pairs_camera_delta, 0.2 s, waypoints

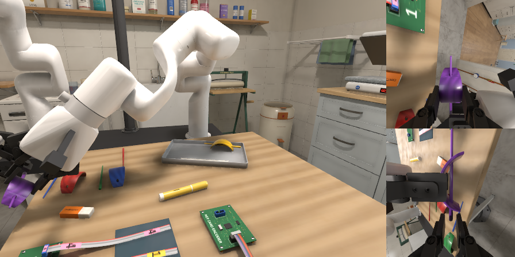R -382 84 456, 63 57 52, -62 78 -10, 20. L -319 92 414, -63 77 -9, -63 -57 -54, 39. Camera 309, 0 -95 -32

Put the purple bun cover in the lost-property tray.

R: position x=-11 y=-14 z=+0 rotation rx=-0.5 ry=+0.0 rz=+1.6 | L: position x=+7 y=-2 z=+4 rotation rx=+0.5 ry=-0.3 rz=-0.6 grip=-39
